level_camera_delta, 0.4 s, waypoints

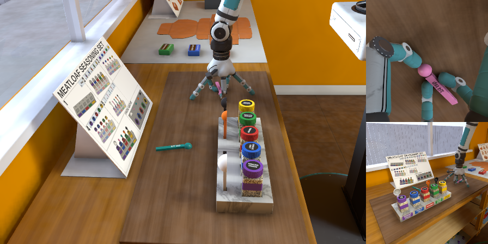R 116 652 1234, 0 100 0, -10 0 100, 36, tips 0 -26 132, 113 -37 129, 15 21 132, -15 21 132, -113 -36 129. Base. Camera 660, -2 53 85, 100 4 0

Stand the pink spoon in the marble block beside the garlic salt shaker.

R500501500500500500480t500511500i500500500m493491500r506491500l500500500 B500500500
